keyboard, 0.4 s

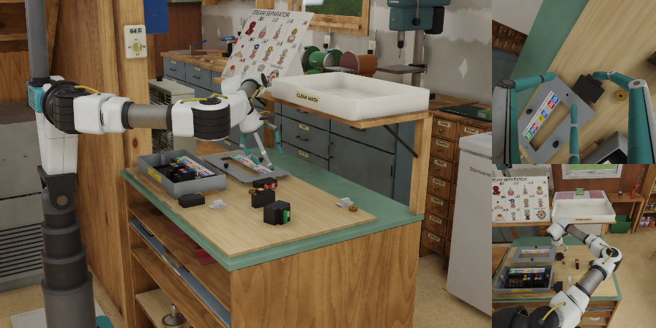R 73 582 1902, 38 89 25, -73 46 -50, 82, tips 0 -47 200, 41 23 200, -41 24 199. Base. Camera 1558, 0 30 95, 100 1 0

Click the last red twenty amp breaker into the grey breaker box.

> f2
